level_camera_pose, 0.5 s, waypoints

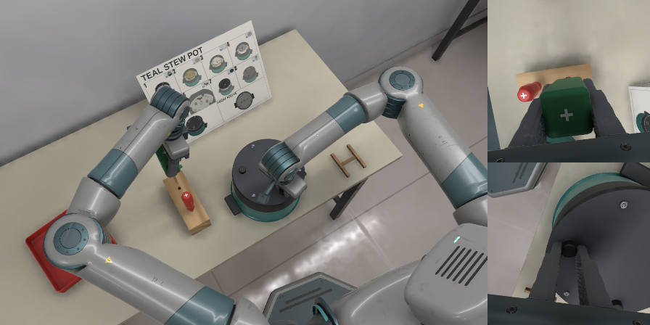R 116 1066 411, 13 98 12, -73 1 69, 21. L -210 975 447, -18 98 -11, -51 0 86, 42. Base. Camera 1227, 0 91 42, 100 0 0
R529766353513598512427501569021 L448744362482598489449500586042 B500500500

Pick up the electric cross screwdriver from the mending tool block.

R528766352513598513427501569000 L448743362482598489449500586032
